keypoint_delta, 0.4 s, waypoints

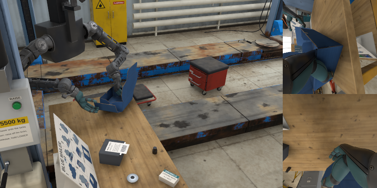R -276 922 1416, 96 12 -24, -5 96 27, 71, tips 15 4 124, 21 90 125, 4 90 125, -12 91 122. L -110 1035 1746, 72 68 -10, 30 -18 94, 4, tips 18 -42 122, 21 -63 125, 4 -59 123, -12 -56 120. Base. Camera 1879, 0 51 86, 100 -1 0

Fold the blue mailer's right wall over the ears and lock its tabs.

R497539488499500506495492474t500507500i500497500m500498500r499497500 L499505497499500507503500515t500478489i499519493m500504499r500500500 B500500500
